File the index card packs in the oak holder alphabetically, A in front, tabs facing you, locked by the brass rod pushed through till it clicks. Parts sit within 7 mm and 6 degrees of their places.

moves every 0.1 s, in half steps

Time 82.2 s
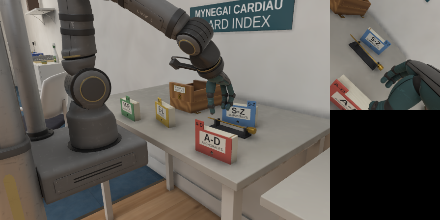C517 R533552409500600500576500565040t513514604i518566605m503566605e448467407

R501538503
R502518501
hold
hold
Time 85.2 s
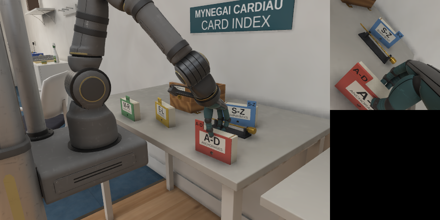C517 R531567410500600500575500566025t513521604i517558605m503559605e460468414

R502428501
R501402505
R500378516
R498366531
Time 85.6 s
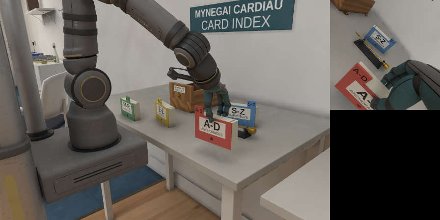C517 R531557410500600500575500566025t513521604i517558605m503559605e449467407

R496372558
R494386582498502499500
R492412609
R489436626497504498500
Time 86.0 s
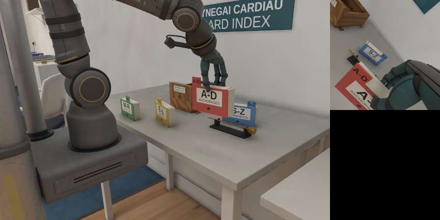C517 R530536421500600499575500566025t513521604i517558605m503559605e437468403

R489462639
R489480646499504497500
R489492651499504497500
R489498651
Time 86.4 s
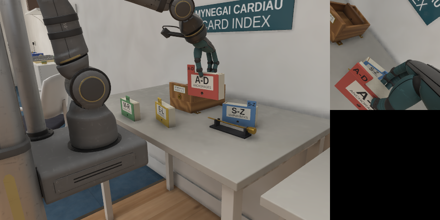C517 R528531443502600497577500564025t513521604i517558605m503559605e436468405

R487500650499504497500
R487500650
R487498650499504497500
R487498650
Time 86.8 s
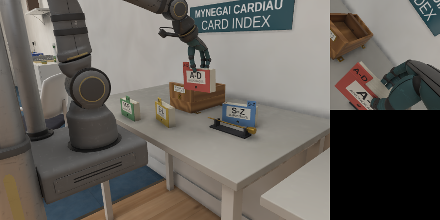C517 R526531466503600496578500563025t513521604i517558605m503559605e441467411

R487498650
R487498650501502498500
R487498650499504497500
R487498650
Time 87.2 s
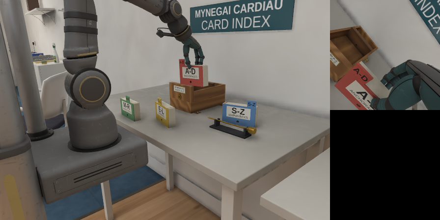C517 R524531487504600495578500562025t513521604i517558605m503559605e450467418

R489498651499504497500
R488498648499504497500
R489500642
R490502628499504497500
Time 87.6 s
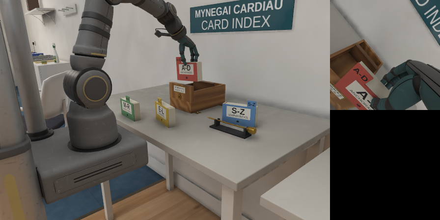C517 R522531513505600493580500560025t513521604i517558605m503559605e462471430

R493508600
R495512569
R498510538
R500506516
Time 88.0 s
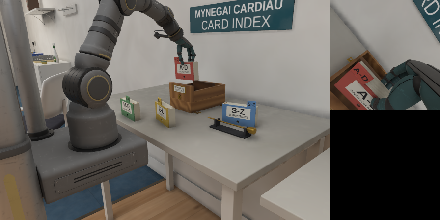C517 R521533526505600493581500559025t513521604i517558605m503559605e467476440

hold
hold
hold
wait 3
R502496497
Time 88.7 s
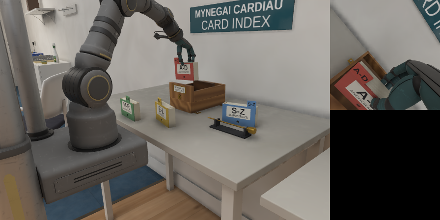C517 R521533527506600493581500559025t513521604i517558605m503559605e467476441

hold
hold
Rt500513497i500491498m500495498
hold
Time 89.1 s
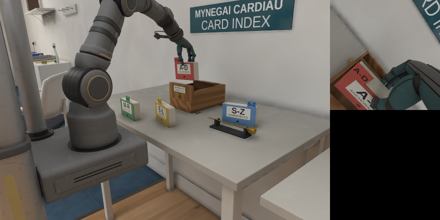C517 R521533527506600493581500559025t513521604i517558605m503559605e467476441

hold
R497506498499498497500
R492514498499496497500
R492526498
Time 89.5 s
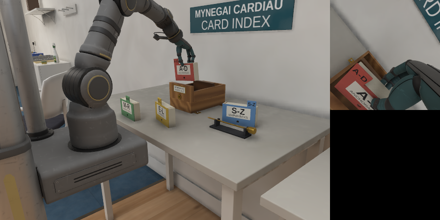C517 R521534527507600493580499560025t513520604i517558605m503558605e467476441

R495536497
R498542496
R498542496
R496534500
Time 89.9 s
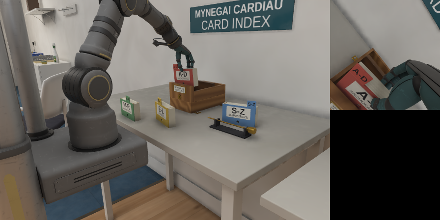C517 R520540526507599493580499561025t513520604i517558605m503558605e467476441

R494528503
R495522504
R496522502502500501500
R502528497506500506500
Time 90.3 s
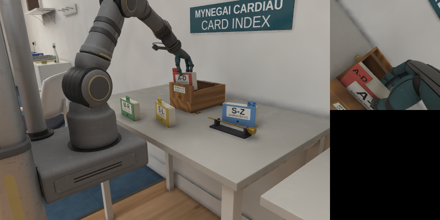C517 R519545527507600493580499561025t513520604i517558605m503558605e467477442

R506536490509500508500
R508542486511500509500
R505544487508500509500
R505536491498500515500
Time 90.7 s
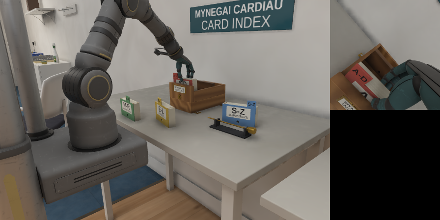C517 R519552526502600498580500561025t513520604i517558605m503558605e468477441

R505524496490500522500
R503512499488500521500
hold
hold
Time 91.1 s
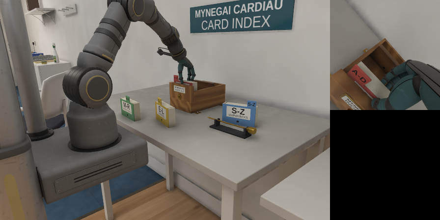C517 R520554526493600493579510560025t512520604i517558605m503558605e472480443

hold
hold
R499504497t500510498i500494499m500496499
Rt500503500i500498500m500499500
Rt500499500i500501500m500501500
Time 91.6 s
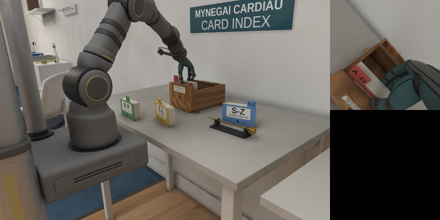C517 R520554525492599493579511560026t513520605i518559606m503559605e472480443

Rt500498500i500501500m500501500
Rt500497500i500501500m500501500
Rt500496500i500501499m500502499
Rt500495500i500502499
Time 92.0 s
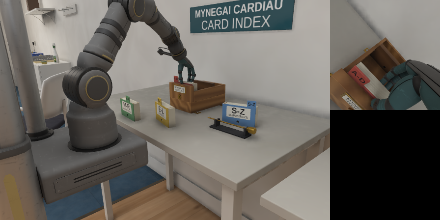C517 R519554525492599493579511560029t513519604i518561605m503562605e473480443

Ri500502500m500502500
R500500500t500493500i500503500m500502500
R500488500t500490500i500504500m500504500
R499470497
